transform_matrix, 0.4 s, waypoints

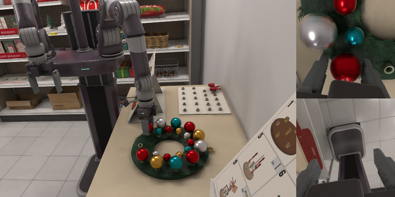R 349 -28 261, 0 0 -100, 0 -100 0, 94. L 347 386 52, 0 0 -100, 98 -20 0, 57. Base. Camera 1136 501 616, -88 -12 -46, -9 99 -8
right matrix: 1.000 0.000 -0.002 0.349 0.000 -1.000 -0.002 -0.028 -0.002 0.002 -1.000 0.261; gripper: 0.094
left matrix: 0.205 0.979 0.000 0.347 0.979 -0.205 -0.003 0.386 -0.003 0.001 -1.000 0.052; gripper: 0.057
base: 0.000 0.000 0.000

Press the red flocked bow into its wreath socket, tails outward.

right matrix: 1.000 0.000 -0.001 0.349 0.000 -1.000 -0.001 -0.028 -0.001 0.001 -1.000 0.261
left matrix: 0.200 0.980 -0.006 0.344 0.980 -0.200 -0.003 0.416 -0.004 -0.005 -1.000 0.102
base: 0.000 0.000 -0.001
